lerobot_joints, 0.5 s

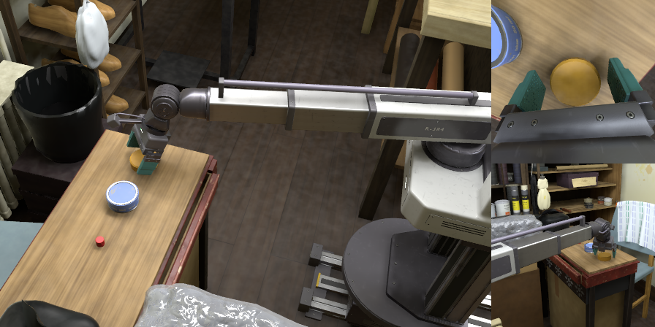R joints -15 168 168 10 -67 155, 823 233 769, 34 26 -91, 61 -79 0, 90. Torso joints 464. Base. Camera 378 1075 1796, 13 -66 -74, -96 -26 6
{"j1.pos": -14.6, "j2.pos": 167.7, "j3.pos": 167.7, "j4.pos": 10.2, "j5.pos": -66.9, "j6.pos": 154.8, "grip.pos": 96, "t1.pos": 464.4, "forward.pos": 0.0, "left.pos": 0.0, "turn_left.pos": 0.0}

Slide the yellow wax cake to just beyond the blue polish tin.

{"j1.pos": -14.6, "j2.pos": 167.7, "j3.pos": 167.7, "j4.pos": 10.2, "j5.pos": -66.9, "j6.pos": 154.8, "grip.pos": 96, "t1.pos": 494.1, "forward.pos": -0.1, "left.pos": 0.0, "turn_left.pos": 0.0}
